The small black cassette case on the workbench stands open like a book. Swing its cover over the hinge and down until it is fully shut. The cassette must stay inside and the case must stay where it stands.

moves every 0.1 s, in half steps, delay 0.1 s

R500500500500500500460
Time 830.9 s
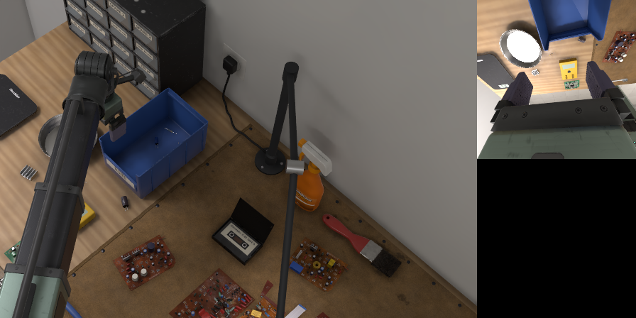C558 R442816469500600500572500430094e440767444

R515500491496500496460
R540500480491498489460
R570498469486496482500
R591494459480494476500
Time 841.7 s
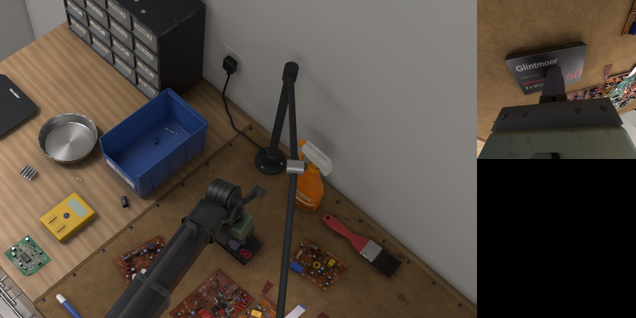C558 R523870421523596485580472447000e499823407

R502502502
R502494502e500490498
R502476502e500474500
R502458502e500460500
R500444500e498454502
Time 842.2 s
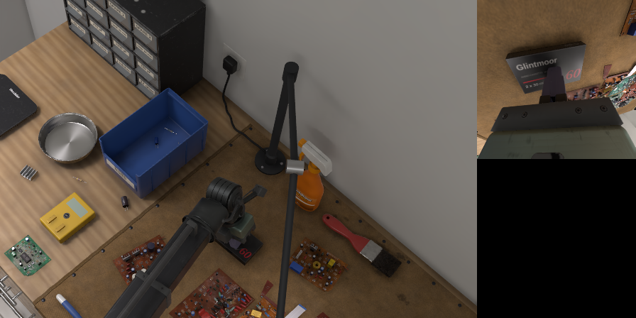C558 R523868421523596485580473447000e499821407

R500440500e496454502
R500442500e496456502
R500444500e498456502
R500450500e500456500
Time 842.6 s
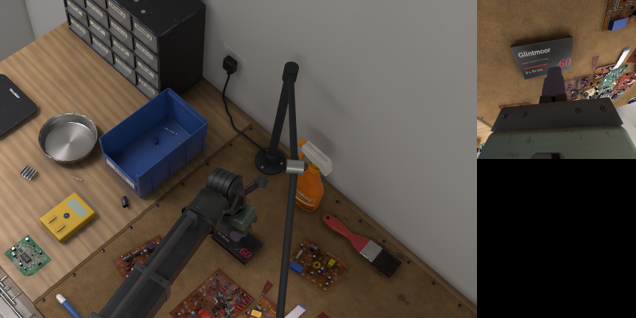C558 R523857421524596485580472447000e499810407

R500464500e502462498
hold
R500498500
hold
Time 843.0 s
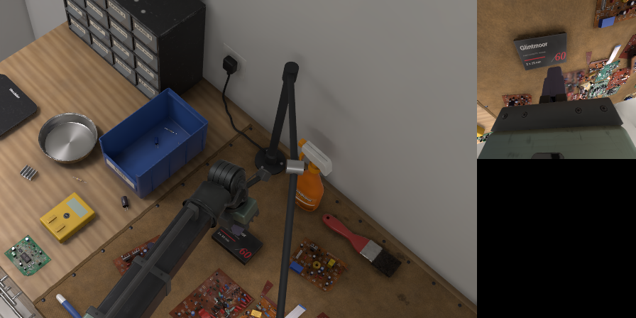C558 R523850421523596485580473447000e499803407

hold
R491498487500500498540
R483498472498500498540
R476500461498500500540
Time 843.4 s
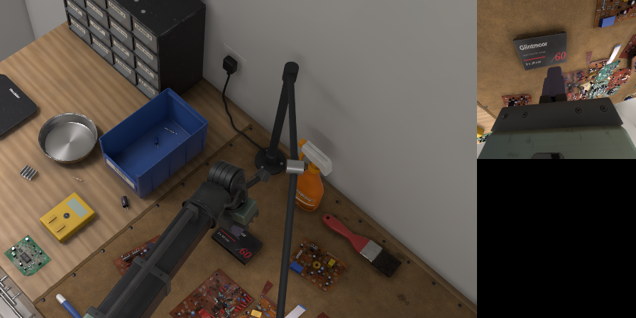C558 R523850420523596485580473447000e498803406

R472502457500500500540
R472500457500500500540
R476498459500500500540
R481500468500500500540
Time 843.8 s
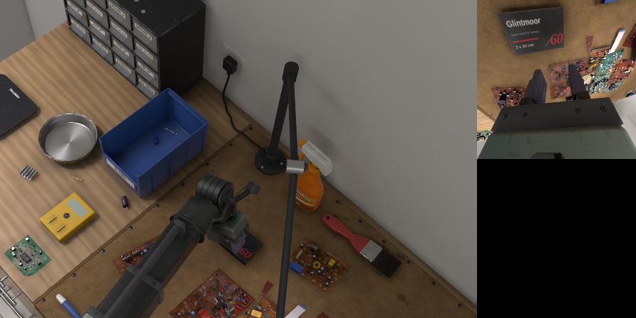C558 R517850411524596485580472447047e492803397

R486500476500500500532
R493500489
hold
hold
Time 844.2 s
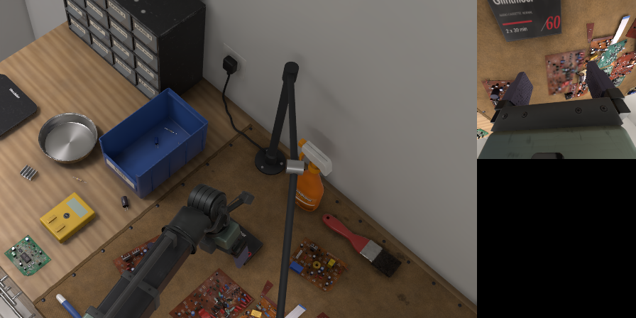C558 R514850406524596485580472447094e489803392

hold
hold
hold
hold
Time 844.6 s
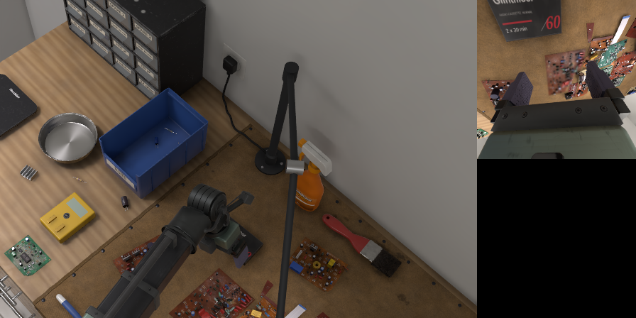C558 R514850406524596485580472447094e489803392

hold
hold
hold
hold
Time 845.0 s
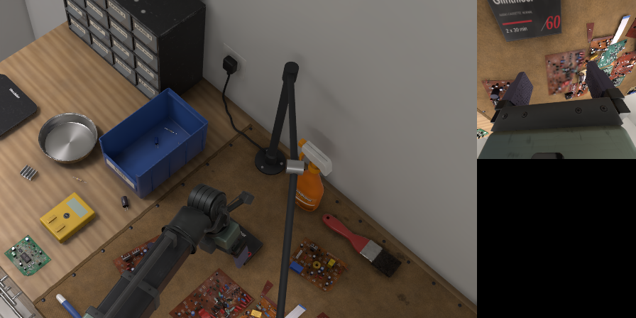C558 R514850406524596485580472447094e489803392

done
